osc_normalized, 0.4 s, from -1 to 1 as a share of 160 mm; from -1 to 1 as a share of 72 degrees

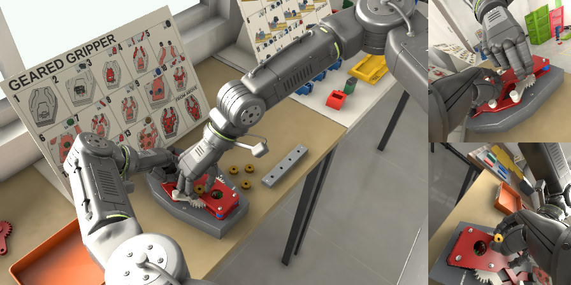R 492 -50 76, 0 -2 -100, 38 92 -2, 15, tips 15 25 104, 20 52 105, 5 53 104, -8 34 48, -18 34 44. L 557 -43 54, -32 -17 -93, 13 97 -22, 0, tips 27 -65 79, 24 -91 102, 4 -33 53, -8 -32 49, -19 -32 46. Base. Camera 200 315 701, 40 -57 -72, -81 -59 1

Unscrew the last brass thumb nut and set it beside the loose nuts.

[-0.002, -0.005, -0.005, 0.002, 0.003, 0.662, 0.99, -0.013, 0.003, 0.004, 0.000, 0.000, 0.000, 0.001, 0.000, -0.001, -0.006, 0.005, -0.004, 0.000, 0.000, 0.000, -0.001, -0.003, 0.000, 0.000, 0.000, 0.000, 1.00, 0.000, 0.000, 0.000, -0.005, -0.006, -0.004, 0.000, 0.000, 0.000, 0.000, 0.000, 0.000, 0.000, 0.000, 0.000, 0.000, 0.000, 0.000]
